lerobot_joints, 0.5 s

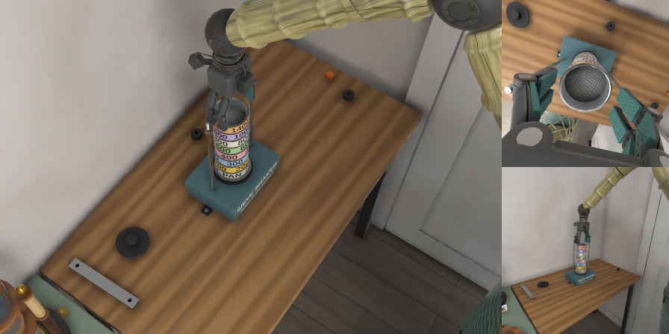R joints 149 7 -9 100 -2 -48 7, 748 -360 315, 0 0 -100, -29 -96 0, 87. Torso joints 608. Camera 444 425 1458, 16 -49 -86, -95 -32 0
{"j1.pos": 148.7, "j2.pos": 6.7, "j3.pos": -9.1, "j4.pos": 99.6, "j5.pos": -1.5, "j6.pos": -48.3, "j7.pos": 6.6, "grip.pos": 77, "t1.pos": 608.2}

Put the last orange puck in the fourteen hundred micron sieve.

{"j1.pos": 157.1, "j2.pos": 6.2, "j3.pos": -10.9, "j4.pos": 101.7, "j5.pos": -2.2, "j6.pos": -54.4, "j7.pos": 6.2, "grip.pos": 49, "t1.pos": 608.1}
